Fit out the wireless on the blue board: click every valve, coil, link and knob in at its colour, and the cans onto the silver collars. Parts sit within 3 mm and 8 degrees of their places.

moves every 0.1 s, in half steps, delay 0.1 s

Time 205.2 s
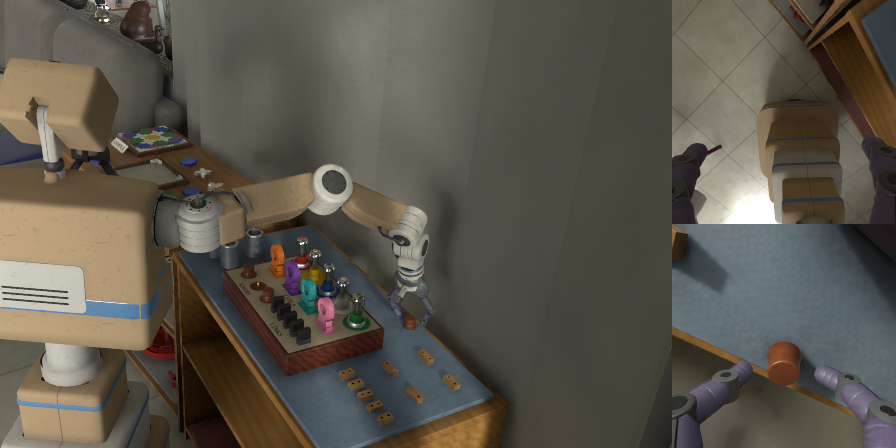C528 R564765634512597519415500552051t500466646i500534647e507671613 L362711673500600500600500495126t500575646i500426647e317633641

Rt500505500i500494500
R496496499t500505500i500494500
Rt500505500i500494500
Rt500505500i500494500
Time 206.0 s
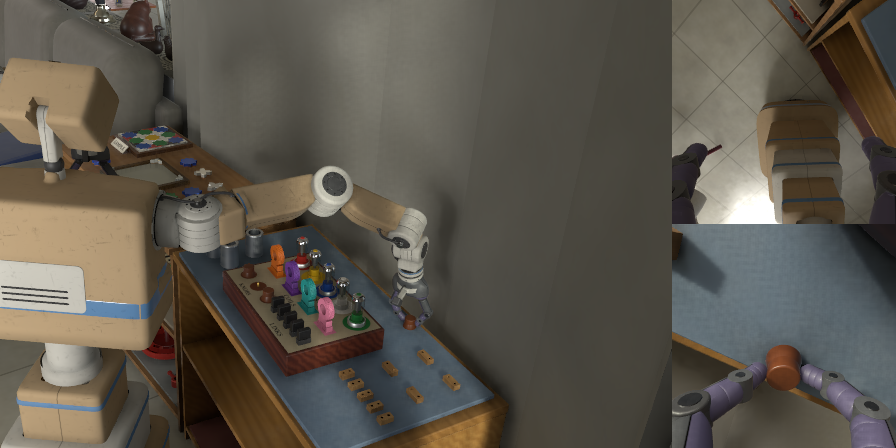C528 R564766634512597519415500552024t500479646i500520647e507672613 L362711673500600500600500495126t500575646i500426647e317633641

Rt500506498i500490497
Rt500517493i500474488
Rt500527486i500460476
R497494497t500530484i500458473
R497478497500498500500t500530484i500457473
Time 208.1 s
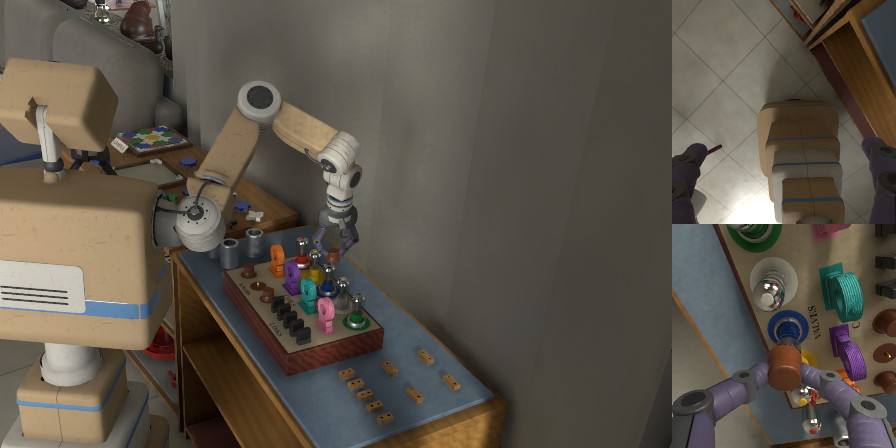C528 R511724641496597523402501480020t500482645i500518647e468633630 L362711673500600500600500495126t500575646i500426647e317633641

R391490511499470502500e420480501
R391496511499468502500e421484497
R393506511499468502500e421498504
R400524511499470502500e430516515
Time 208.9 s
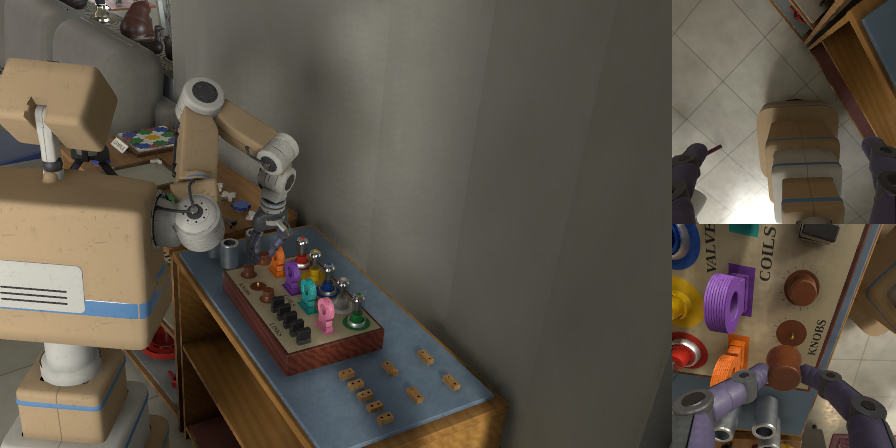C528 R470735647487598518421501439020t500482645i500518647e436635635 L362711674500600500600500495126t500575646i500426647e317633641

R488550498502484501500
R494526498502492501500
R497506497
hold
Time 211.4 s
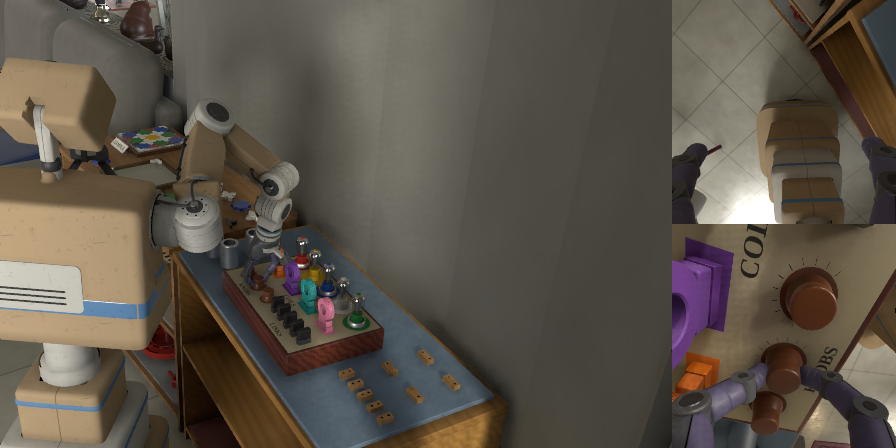C528 R468752647485597517427500431020t500481645i500518644e440650644 L361711673500600500600500495126t500575646i500426647e317633641

R499520497
R499508497
R499496497
R499492496
R499492496
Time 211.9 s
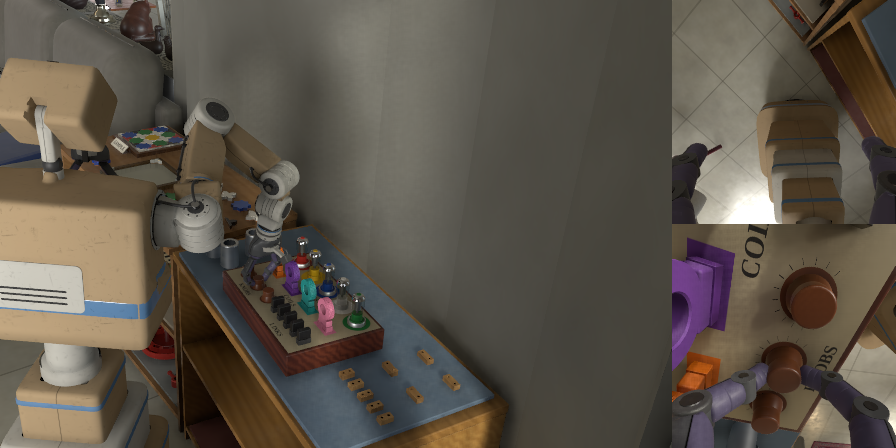C528 R468751647484597516427500431020t500481645i500518645e439649643 L362711674500600500600500495126t500575646i500426647e317633641

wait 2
R499496497t500523490i500466483
Rt500508497i500488496
R499494497t500499500i500501500
R499486497501498498500t500497500i500503500
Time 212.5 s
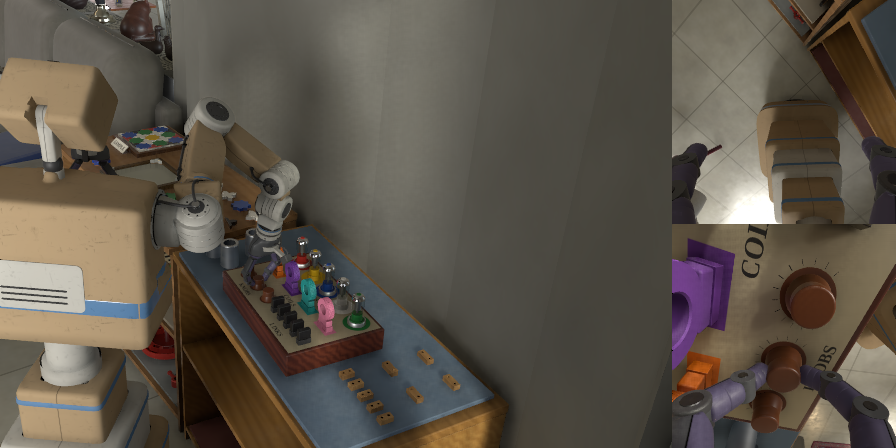C528 R468751647484597516427500431022t500480645i500518646e439649643 L362711673500600500600500495126t500575646i500426647e317633641

R498466499501492498500t500496500i500504500
R494446506500486500500t500483500i500518500
R482440530499476502500t500480500i500521500e478458476
R471444556500468500500t500485500i500517500e480456472
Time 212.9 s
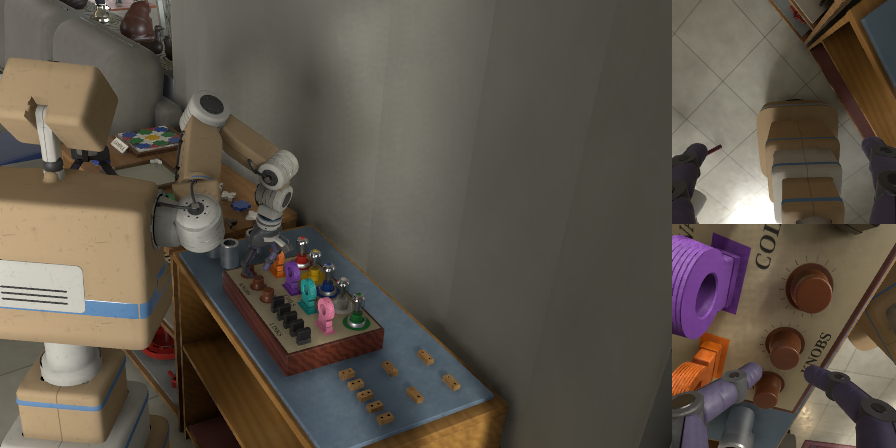C528 R468743649484597515433500426043t500469646i500529646e437644641 L362711673500600500600500495126t500575646i500426647e317633641

R461468574500466500500e483480486
R458492583500466500500e488510505
R456512584500466500500e497528516
R456520584502466501500
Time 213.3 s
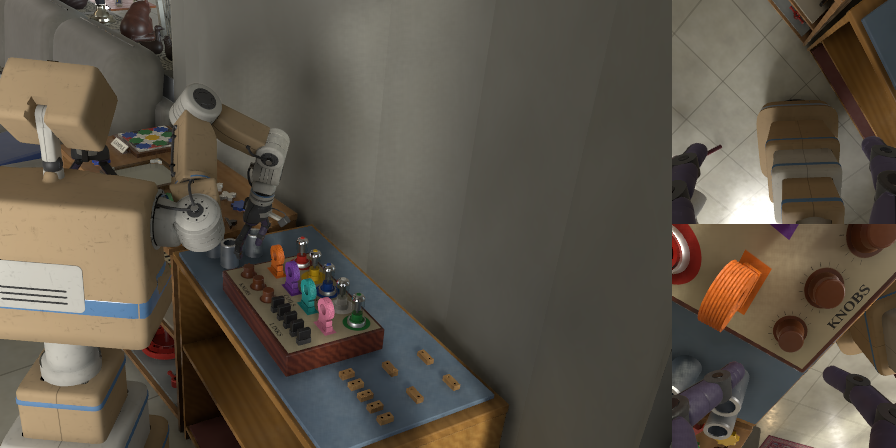C528 R459739668480598508457499410066t500458646i500541646e433641639 L362711674500600500600500495126t500575646i500426647e317633641

R455522586502466501500
R456522584502468501500
R456524584504468501500
R459526581504466501500
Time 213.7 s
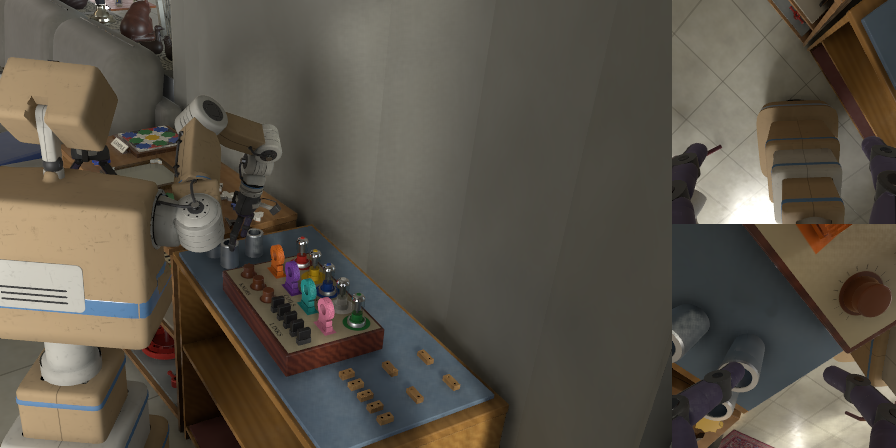C528 R450744685479598504478499402066t500458646i500541646e435647643 L362711673500600500600500495126t500575646i500426647e317633641

R466524567502472501500
R474522548502480501500
R486512523e526542511
R496502505502498501500e515526505
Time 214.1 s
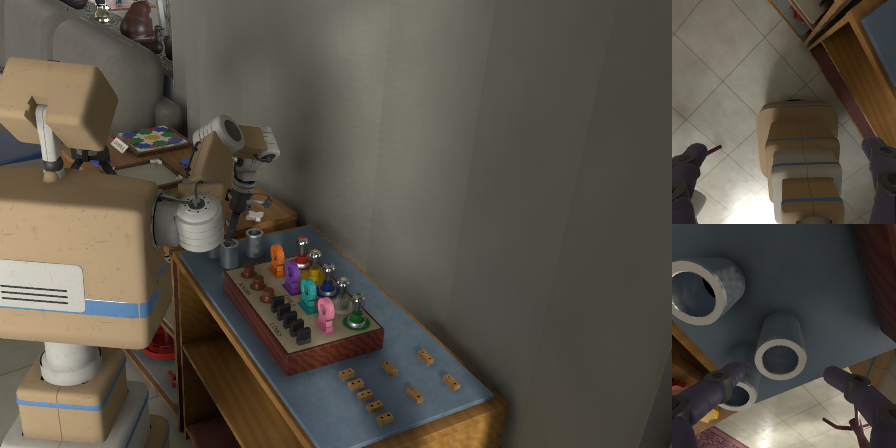C528 R444749698478598500497499400066t500458646i500541646e444659647 L362711674500600500600500495126t500575646i500426647e317633641

hold
R499498496
R499502496t500505500i500495500
R499516496
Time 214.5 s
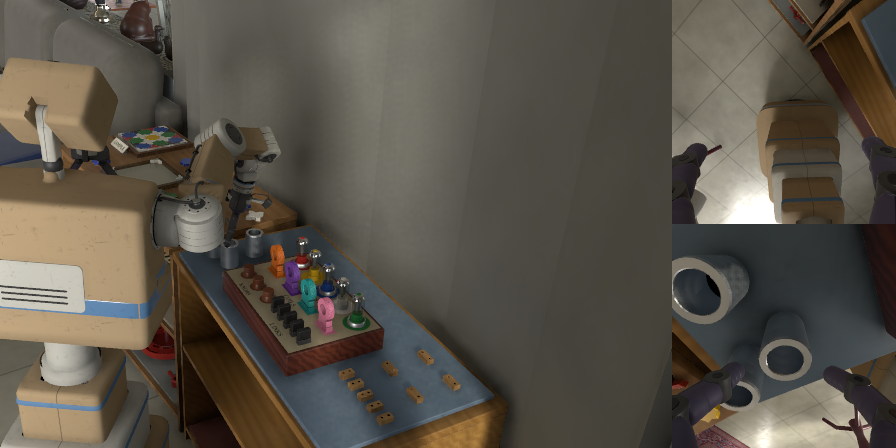C528 R444749698478598500497500400065t500459646i500541646e445662648 L362711673500600500600500495126t500575646i500426647e317633641

R499532496t500505500i500495500
R497534495t500505500i500495500e504542506
R497526495t500505500i500495500e504532506
R497514495t500505500i500495500
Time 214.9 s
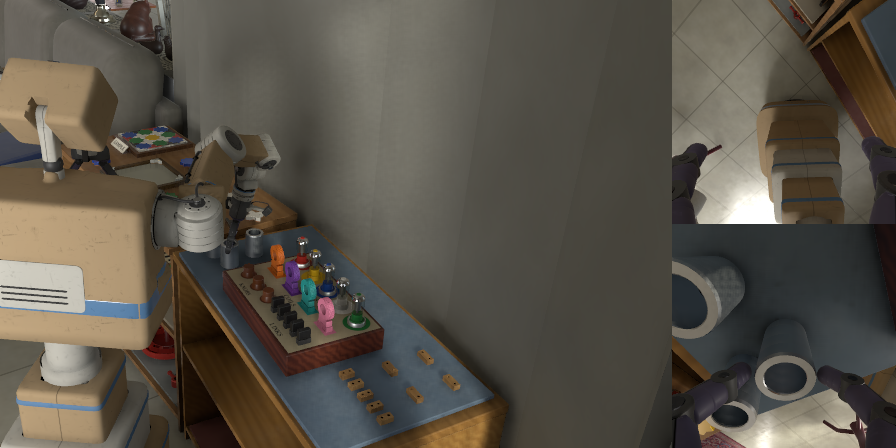C528 R444756698478598500497500400052t500466646i500534646e445668649 L362711674500600500600500495126t500575646i500426647e317633641

Rt500505500i500496500
Rt500501500i500500501
Rt500511498i500484497
Rt500522493i500466488
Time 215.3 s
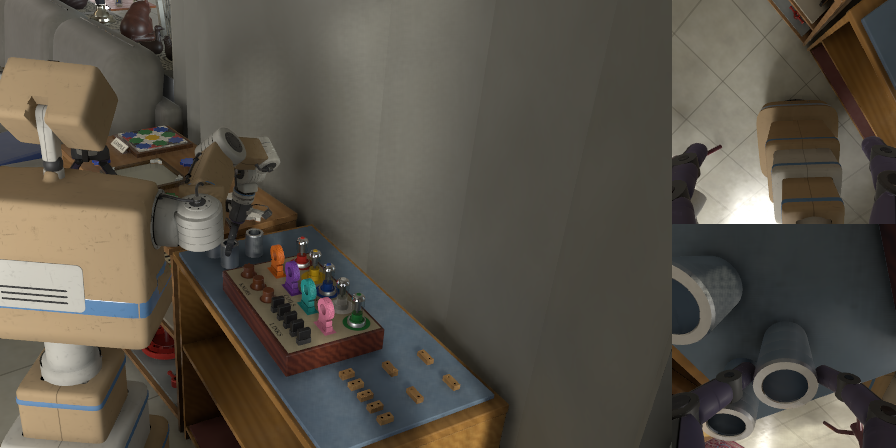C528 R444757698478598500497500400048t500469646i500533647e445668649 L362711673500600500600500495126t500575646i500426647e317633641

Rt500531488i500455479
Ri500457480
Rt500532487i500456479
R498496493
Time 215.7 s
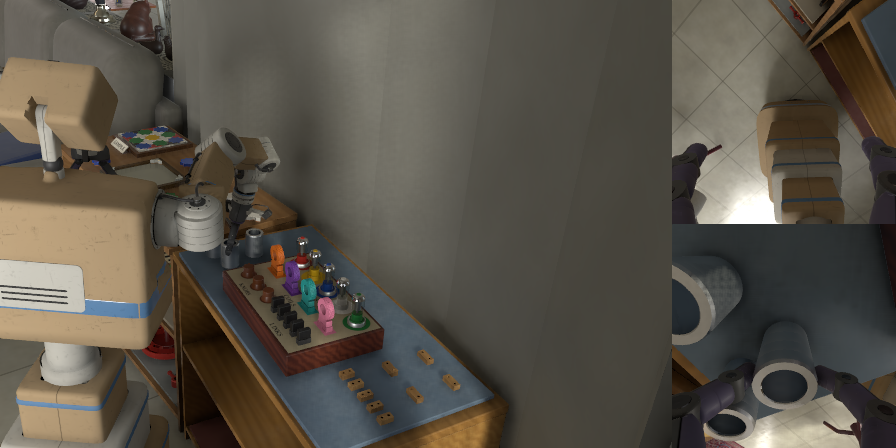C528 R444757698478598500497500400043t500471645i500530646e445668649 L362711673500600500600500495126t500575646i500426647e317633641

R496496492
hold
hold
hold
R499478496500496500500
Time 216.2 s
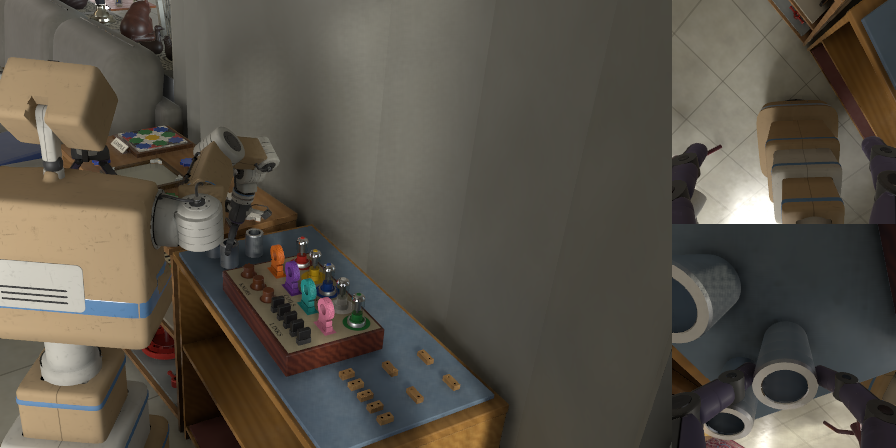C528 R444757698478598500497500400043t500471645i500530646e444667649 L362711673500600500600500495126t500575646i500426647e317633641

R499456496500492500500
R502430494500486500500
R506410489500478500500
R514402482500474500500
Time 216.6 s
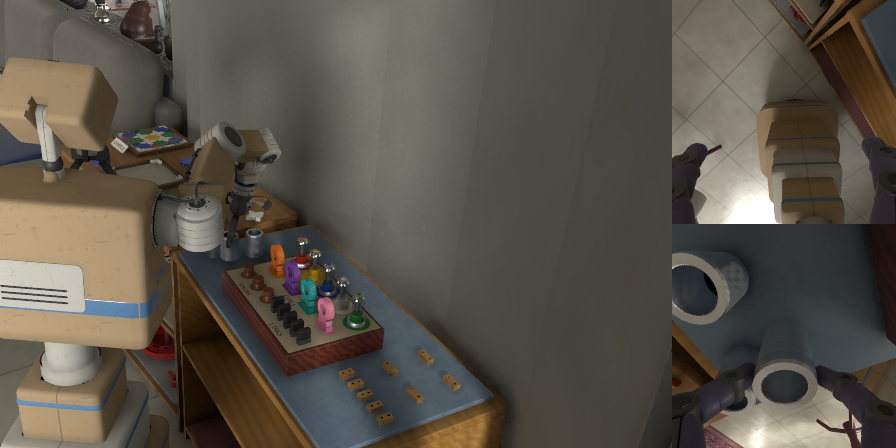C528 R444746698478598499505500400043t500471645i500530646e446660647 L362711674500600500600500495126t500575646i500426647e317633641

R523402474500472500500e538452485
R539408464500470500500e541440478
R553422452500470500500e540438473
R565444441498470499500e534448473
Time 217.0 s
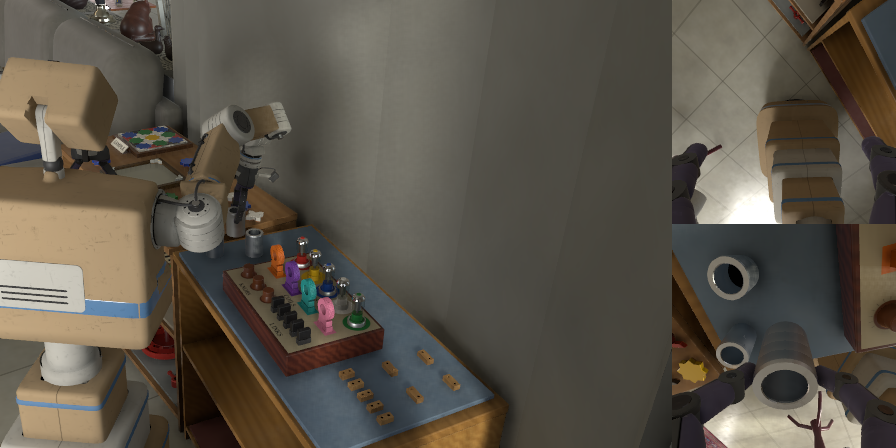C528 R450728694479598495524501403043t500471645i500530646e451650644 L362711674500600500600500495126t500575646i500426647e317633641

R576464434498470499500e531456474
R579480433498470499500e529466476
R581488432498470499500e530476480
R583488432500470500500e531482483
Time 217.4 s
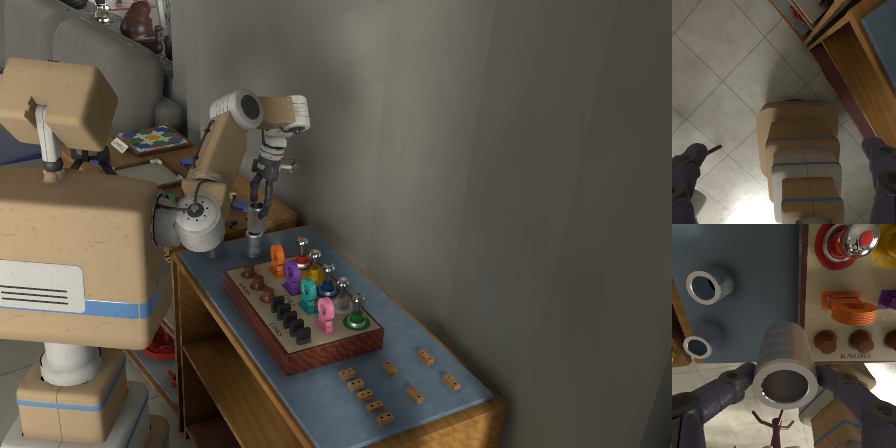C528 R468719679480597490547501412043t500471645i500530646e457637636 L362711673500600500600500495126t500575646i500426647e317633641

R582488434500470500500e531484481
R583488432499470497500e533488483
R583488432499470497500e532492485
R581490434501470498500e533496488
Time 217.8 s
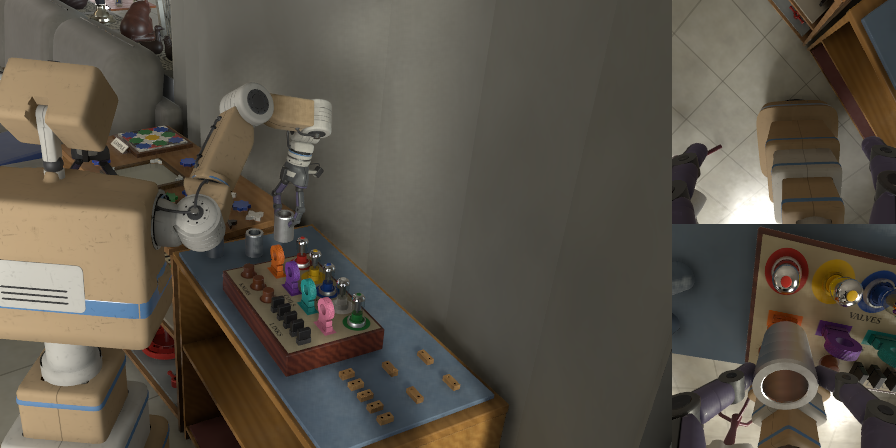C528 R487717665483597486566501424043t500471645i500530646e463634632 L362711673500600500600500495126t500575646i500426647e317633641

R581492434500472500500e536500486
R577496439498472499500e536504486
R570502445499474497500
R552510456499478497500
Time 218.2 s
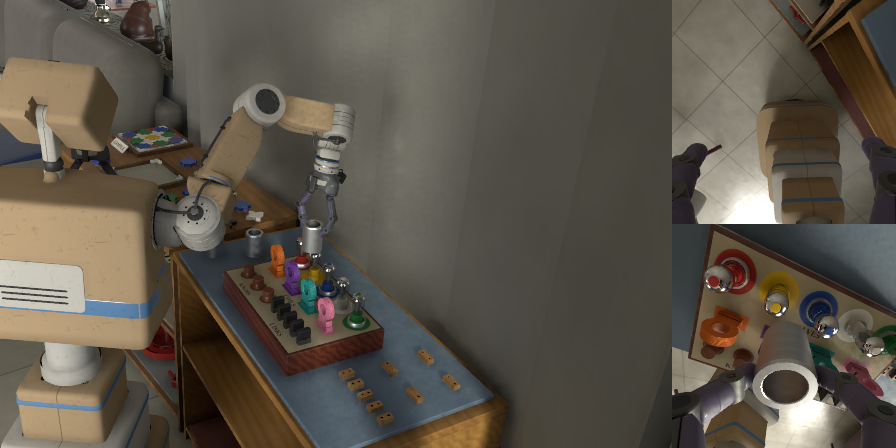C528 R505716651486597483580501440043t500471645i500530646e470634629 L362711673500600500600500495126t500575646i500426647e317633641

R535514469501484498500
R516508484
hold
R497498497498500499500
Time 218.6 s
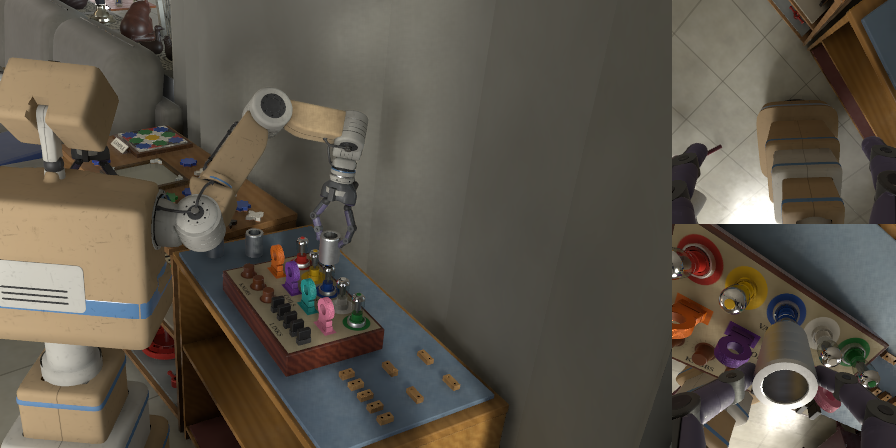C528 R512719646488598482585501448043t500471645i500530646e472636630 L362711674500600500600500495126t500575646i500426647e317633641

hold
hold
R499496497
hold
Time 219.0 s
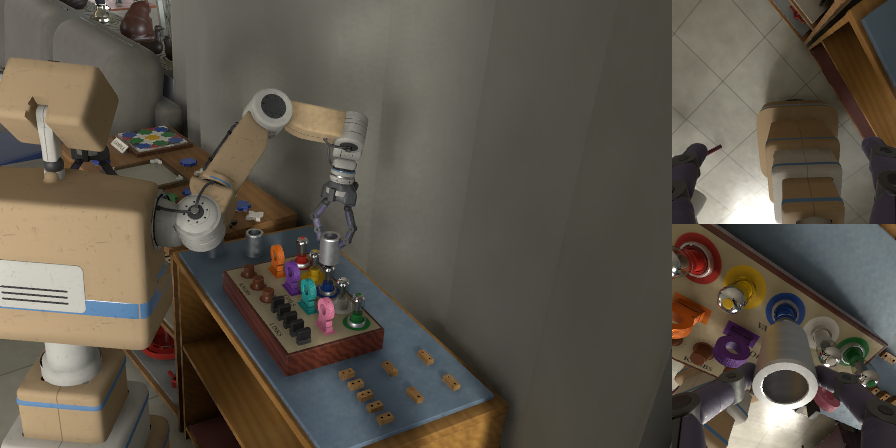C528 R512719646488597481585500448043t500471645i500530646e472636630 L362711673500600500600500495126t500575646i500426647e317633641

R497504497
R496520499
R498540499501500498500
R499558497
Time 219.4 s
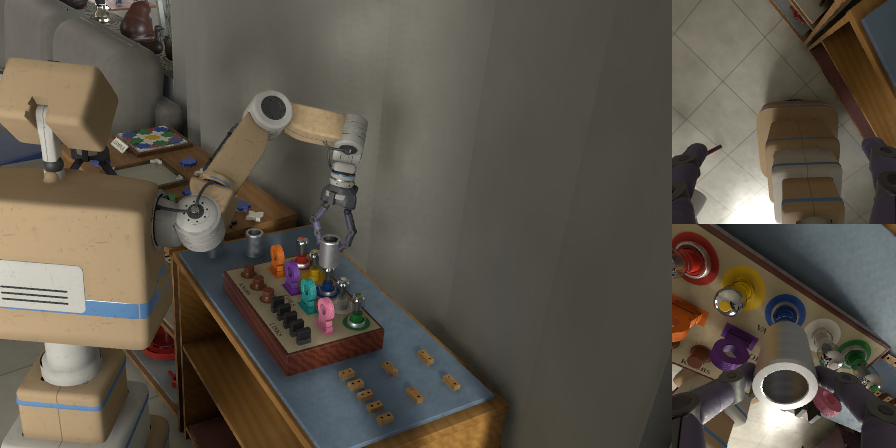C528 R512724646488597481585500448043t500471645i500530646e472639633 L362711673500600500600500495126t500575646i500426647e317633641

R497564497
R497560497
R497548497
R497534497
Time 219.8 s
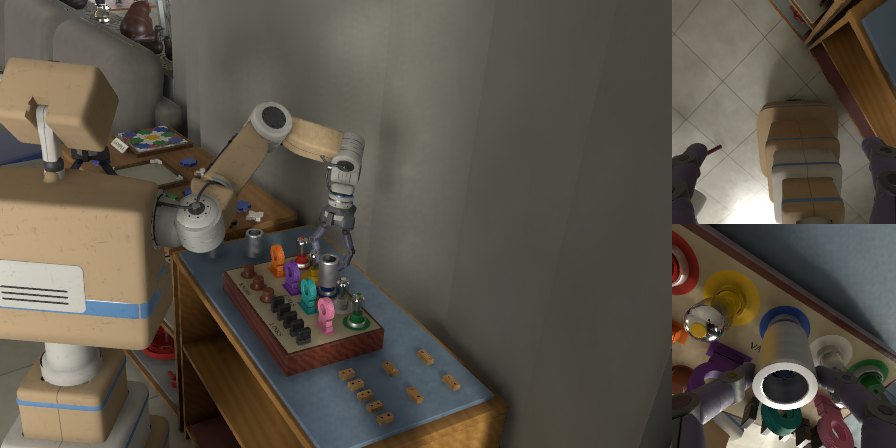C528 R512737646488597481585500448043t500471645i500530646e472646636 L362711674500600500600500495126t500575646i500426647e317633641

R497526497
R497524497
R497524497
R497524495
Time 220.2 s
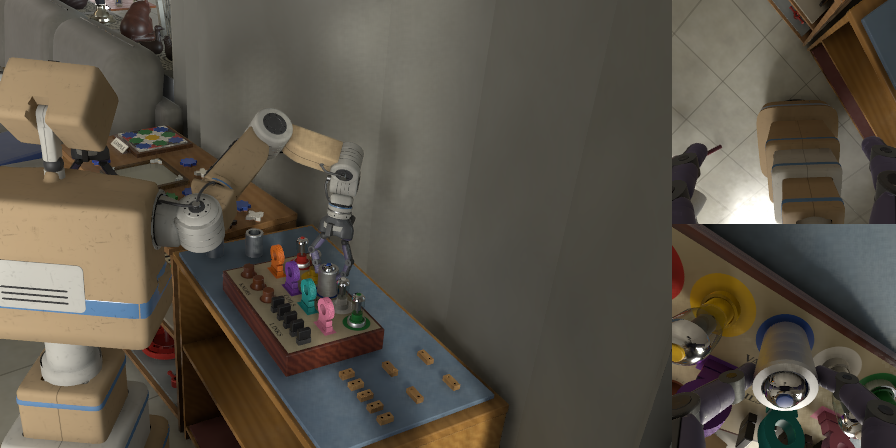C528 R512743646489598481585500448043t500472645i500531645e472651639 L361711673500600500600500495126t500575646i500426647e317633641

R497526495
R499520496
hold
hold
R499504497
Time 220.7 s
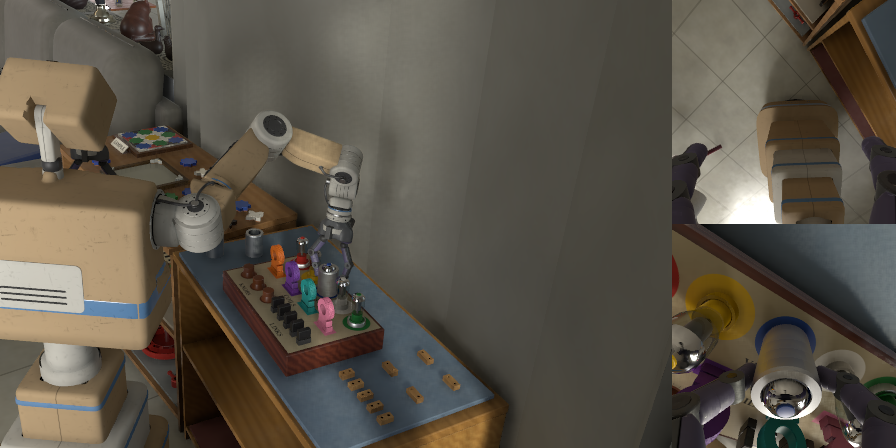C528 R512744646489598481585500447042t500472645i500531645e473652639 L361711673500600500600500495126t500575646i500426647e317633641

R501498498
R501496498
R499494497
hold
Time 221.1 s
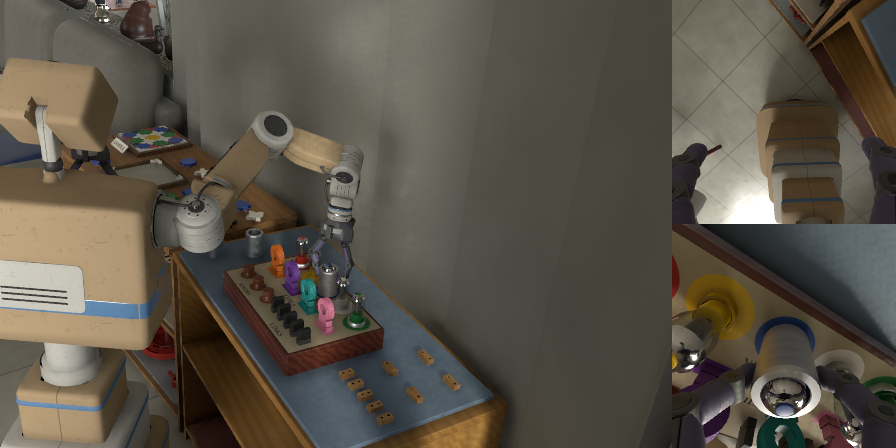C528 R512744646489598481585500447042t500471645i500531645e473652639 L362711673500600500600500495126t500575646i500426647e317633641

hold
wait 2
R498494499
hold
hold
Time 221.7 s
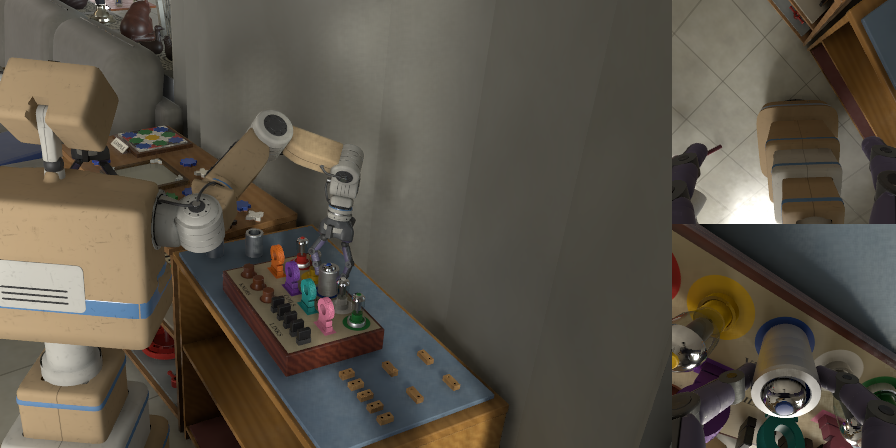C528 R512744646489598481585500448043t500471645i500531645e472652639 L362711673500600500600500495126t500575646i500426647e317633641

hold
R497472497
R497448497
R497426497
R497416495500498500500
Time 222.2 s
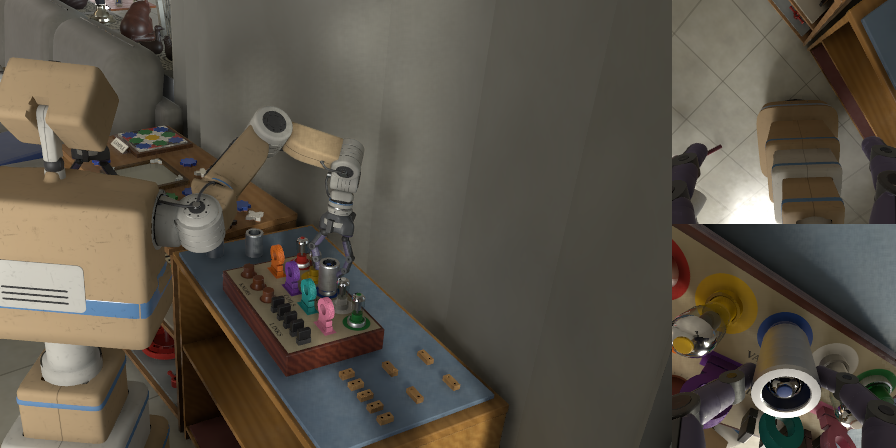C528 R512739646489598481585500448043t500471645i500531645e472648638 L362711674500600500600500495126t500575646i500426647e317633641

R502420486500492500500e503452472
R511432474500488500500e505456470
R522458451497486501500e509474478
R535480431498484499500e512492489
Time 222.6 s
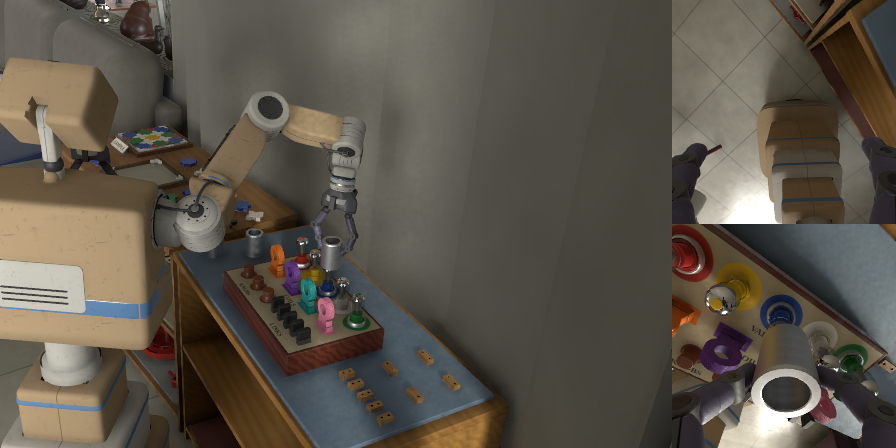C528 R513722644490598481588500452042t500471645i500531645e471638632 L362711673500600500600500495126t500575646i500426647e317633641

R539492424500484500500
R538494422498486499500
R539498420498486499500
R537500424498486499500
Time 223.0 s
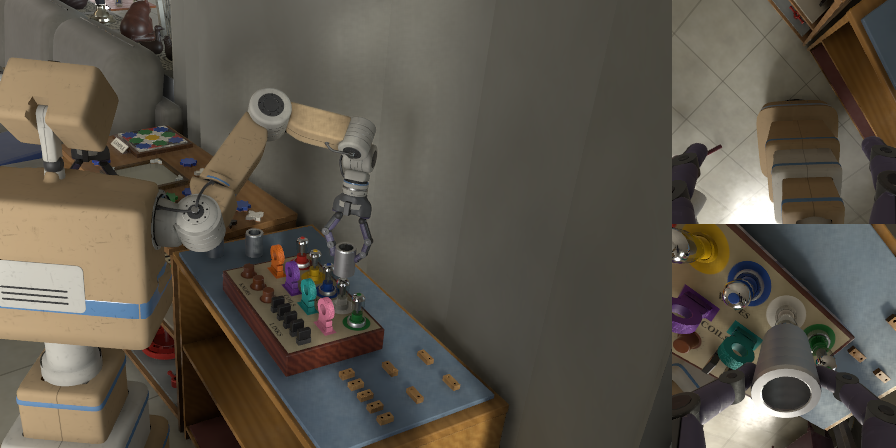C528 R523720626492598479593500464042t500471645i500531645e475638630 L362711673500600500600500495126t500575646i500426647e317633641

R531502438499488497500
R522504452499490497500
R511502472
R501498490500498500500
